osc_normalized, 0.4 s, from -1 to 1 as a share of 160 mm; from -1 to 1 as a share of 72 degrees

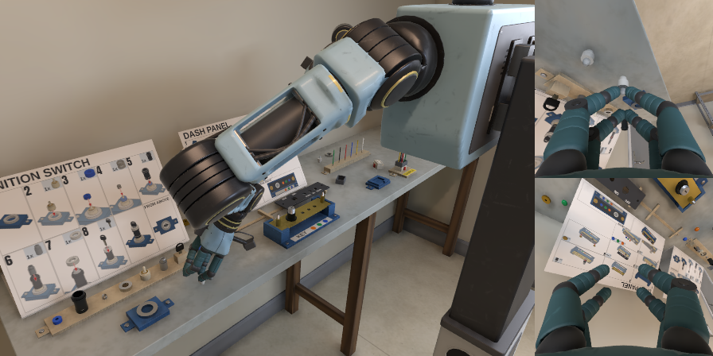R 542 -129 1161, 45 31 -84, -57 82 0, 37, tips 19 -26 131, 19 27 131, -19 26 131, -19 -26 131. L 390 356 888, 26 45 -85, -86 52 1, 4, tips 18 9 130, 19 -12 130, -19 -4 131, -19 7 131. Base. Camera -215 706 1454, 65 -62 -44, -68 -73 1

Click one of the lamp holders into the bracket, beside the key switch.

[0.000, 0.002, 0.000, 0.000, 0.000, 0.000, 0.34, 0.000, 0.000, 0.000, 0.000, 0.000, 0.000, 0.000, 0.000, 0.000, 0.000, 0.000, 0.000, 0.011, -0.088, 0.351, -0.042, 0.093, -0.227, 0.99, 0.000, -0.022, -0.006, 0.000, 0.036, -0.012, 0.000, 0.035, -0.017, 0.000, -0.036, -0.018, 0.000, 0.000, 0.000]
